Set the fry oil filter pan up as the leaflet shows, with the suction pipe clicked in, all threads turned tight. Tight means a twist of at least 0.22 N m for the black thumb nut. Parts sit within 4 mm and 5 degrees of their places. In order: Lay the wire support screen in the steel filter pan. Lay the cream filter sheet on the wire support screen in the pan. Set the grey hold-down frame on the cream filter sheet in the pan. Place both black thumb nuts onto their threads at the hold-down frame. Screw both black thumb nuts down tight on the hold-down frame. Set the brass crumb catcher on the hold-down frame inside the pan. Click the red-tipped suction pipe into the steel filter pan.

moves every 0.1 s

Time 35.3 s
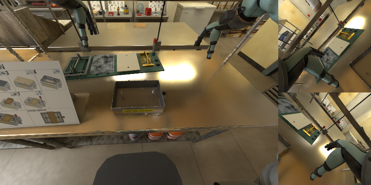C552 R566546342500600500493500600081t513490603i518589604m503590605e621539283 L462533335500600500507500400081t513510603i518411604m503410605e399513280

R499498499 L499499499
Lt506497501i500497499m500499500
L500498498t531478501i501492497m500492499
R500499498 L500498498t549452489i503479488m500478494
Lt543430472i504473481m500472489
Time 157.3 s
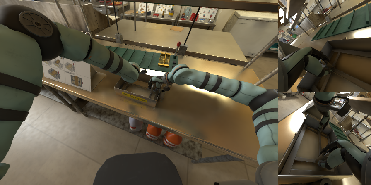C551 R524608346481598495436492576018t511523604i520552605m503555605e611565293 L485608362507598516561508421018t512477604i521447605m505445605e451518300

R500487499t501491500i500512500m501510501 L499488498t500509500i500489500m500490500
R500480499i500510500m502508500 L499480498m500493500
R499474499t501495500m502504500 L499473499t500505500
R501471500m501501500 L498471500
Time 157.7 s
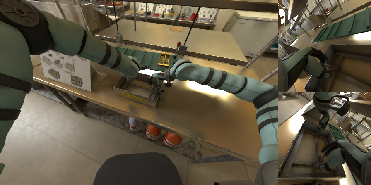C551 R524601346481598495436492576036t512515604i521563605m505563605e611560294 L484600362508598516561508421035t512485604i521437605m505437605e449514298

R504470503500502499500t501498500i500502500m501502500 L497471501t501502501i499498500m500498500
R511474510500506498500 L494473506499502501500
R518478518500510498500m500502500 L491477511498504502500m500498500
R526482526500514497500 L488481515497505502500i500499500
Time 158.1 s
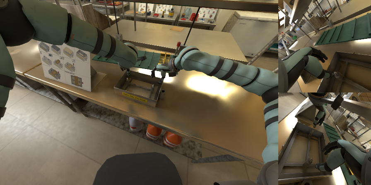C551 R529590352483599497443493582039t513514604i521565605m506565605e612553294 L482589365506599514559508420039t513487605i520435605m505435605e445509296

R531485531499516496500 L486483518497507502500
R533486533499517496500 L485484519497507502500
R533485533500518496500 L484484520498507502500
R534485532500518495500 L484484519498507502500
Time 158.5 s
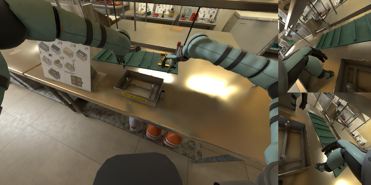C551 R544584366488599499465497594039t513513604i521565605m505565605e612548294 L476582374504600509550505413040t513487605i520435605m505434605e439511297

R534486532500517495500 L484484519497506502500
R533486533500517495500 L485485519497506502500
R533485533500518495500 L485484519498507502500
R531486531500517495500 L486484518498507502500
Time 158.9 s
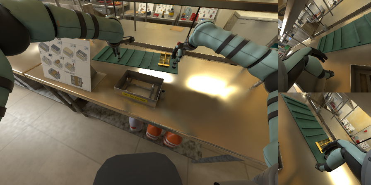C551 R560578381494600500491500600039t513513604i521565605m505566605e607544298 L470576383501600503541502409040t513487605i520435605m505434605e436516299

R529487528501515496500 L487486516498506502500
R522490521501512497500 L490489512499504501500
R514493513501508497500 L493493507499503501500
R506495506 L496495502
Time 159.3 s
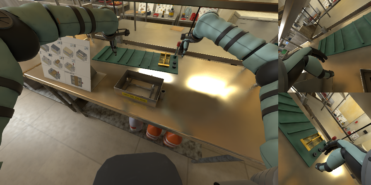C551 R570574391498600500509500600039t513513604i521565605m505566605e602542301 L465571389500600500534500406040t513487605i520435605m505434605e437520300

hold
hold
hold
R499500499 L499500498
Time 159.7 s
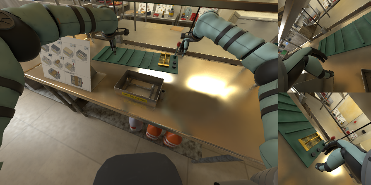C551 R571574392499600501510499600039t513513604i521565605m505566605e601542302 L465571389499600500534500406040t513487605i520435605m505434605e437520300

R499506499499500500500e496511504 L499506499e497515505
R499515499e498524506 L499515499e490531509
R498523501e500533507 L499523500e486541511
R499526501e501536507 L499526501499500499500e486544512
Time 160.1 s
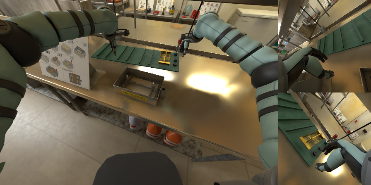C552 R571576390499600500510501600039t513513604i521565605m505566605e602546301 L465573387499600500534500406040t513487605i520435605m505434605e433526301

R499520500e502532506 L499521500e489538510
R499515497e502528506 L499516497e490533509
R500510496e502526506 L499511495501500500500e490533508
R500504496e501522507 Le492530508
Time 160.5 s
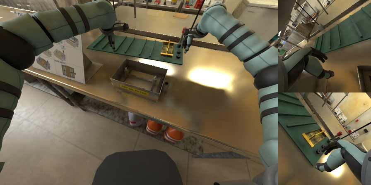C555 R571574384499600500510500600039t513513604i521565605m505566605e604548297 L466571381500600500534500406040t513487605i520435605m505434605e427530299

R499498497e499512505 L500498497501500500500e498520506
Re497503502
R499495498501500500500
hold
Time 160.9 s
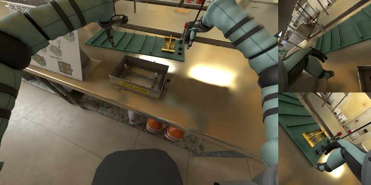C556 R572570382499600500510500600039t513513604i521565605m505566605e605547295 L466567379500600501534501406040t513487605i520435605m505434605e426531298

L499500498
B503501500
B513503500
B526506500
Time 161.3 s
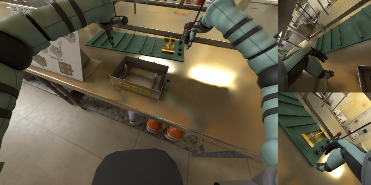C555 R571570383499600501510499600039t513513604i521565605m505566605e604548298 L466567380500600501534501406040t513487605i520435605m505434605e426531300

B536508499
R497503504 B539509499
B535509500
B526506500
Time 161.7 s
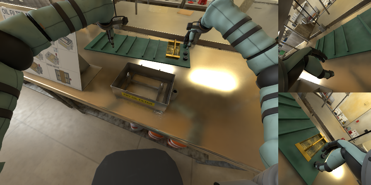C556 R571572382499600500510500600039t513513604i521565605m505566605e605547294 L466569379500600500534500406040t513487605i520435605m505434605e427531296

B513503500
hold
hold
hold
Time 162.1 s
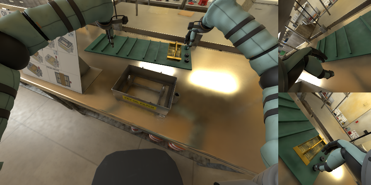C556 R572570381499600501510499600039t513513604i521565605m505566605e606547295 L466567378500600501534501406040t513487605i520435605m505434605e426531298

hold
hold
hold
hold
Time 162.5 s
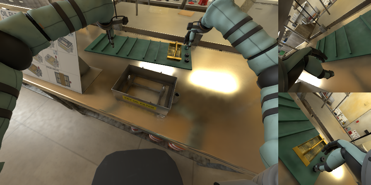C556 R571571382499600500510500600039t513513604i521565605m505566605e605547295 L466568379500600500534500406040t513487605i520435605m505434605e426531298

hold
hold
R506500503500501500500
R513502508500503500500
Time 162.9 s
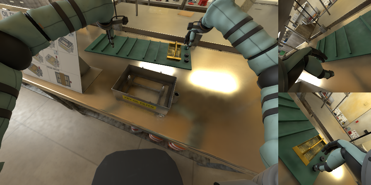C556 R573571383499600501510500599039t513513604i521565605m505566605e605548296 L466568379500600500534501406040t513487605i520435605m505434605e426531299

R523504513500506499500
R531506517500507499500
R529511519500507499500
R522516519500506499500
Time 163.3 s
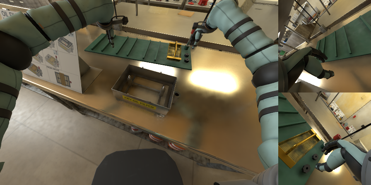C556 R583574389499600500519500598039t513513604i521565605m505566605e602548298 L466568379500600500534501406040t513487605i520435605m505434605e426531298

R512522519
R503525517501501499500
R499520512
R498512507
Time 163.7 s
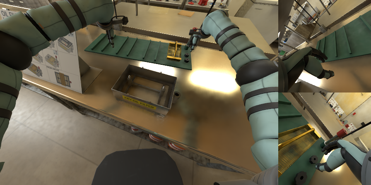C556 R588585398500600499523501597040t513513604i521565605m505566605e593551302 L466568379500600500534500406040t513487605i520435605m505434605e426531298

R498505502
hold
hold
hold
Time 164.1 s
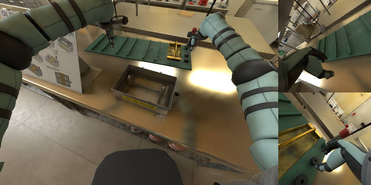C556 R588587400500600500523500597040t513513604i521565605m505566605e592552303 L466568379500600500534501406040t513487605i520435605m505434605e426531298

R499504498
R499510498
R500512497
R500512497
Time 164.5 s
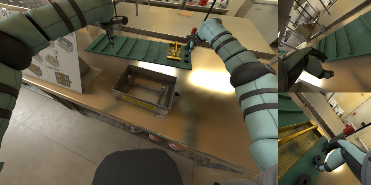C556 R588592399500600500523500597040t513513604i521565605m505566605e592554303 L466568379500600500534500406040t513487605i520435605m505434605e426531298

R499510497
R499507497t500503500i499497500m500498500
R499504498t500505500i499495500m500495500
R499502498
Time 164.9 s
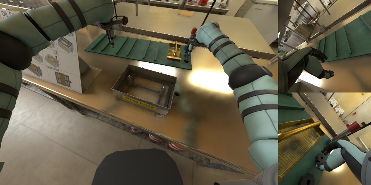C556 R588596399500600500523500597033t513516604i520562605m505563605e592556303 L466568379500600500534500406040t513487605i520435605m505434605e426531298

R499501498t500504500i500495500m500495500
R499500498t500504500i500496500m500495500
R499500497i500496500
Rt500503500i500496500m500495500
